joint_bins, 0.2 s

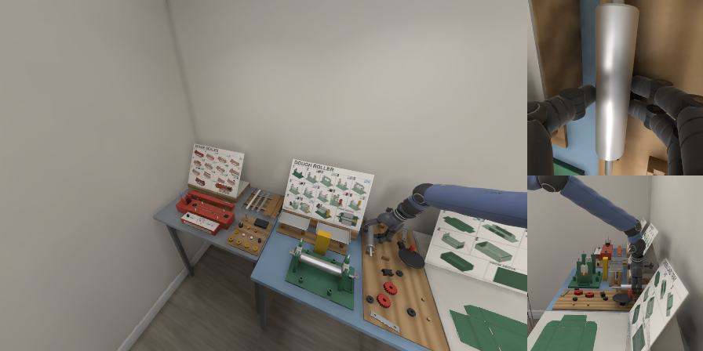R joints 93 32 -126 72 -42 26 -132, 919 -236 40, 0 35 -94, 1 -94 -35, 35, tips 0 -32 176, 15 25 178, -15 25 178. Torso joints 794. Base. Camera 140 30 828, 75 35 -56, 42 -91 -1

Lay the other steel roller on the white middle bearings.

128 128 128 128 128 128 128 32 128 133 126 128 122 127 128 122 127 128 128 128 128
